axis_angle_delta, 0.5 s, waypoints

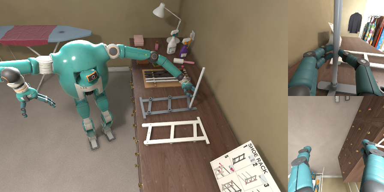R 395 -313 352, 11 13 -98, 2 99 14, 126, tips 0 -75 146, 12 74 147, -12 74 147. L 544 682 158, 98 -22 3, -22 -98 -1, 8, tips 0 13 144, 12 -13 146, -12 -13 146. Base. Camera 1172 -114 1105, -60 35 -72, 46 89 4

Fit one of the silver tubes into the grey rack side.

right position: 0.0 0.0 0.0; index: 0.0 0.0 0.0; middle: 0.0 0.0 0.0
left rotation: 0.07 0.64 -0.76 0.1; gripper: 1.6; thumb: 0.0 0.5 0.0; index: 0.0 -0.4 0.0; middle: 0.0 -0.4 0.0
base: 0.0 0.0 0.0
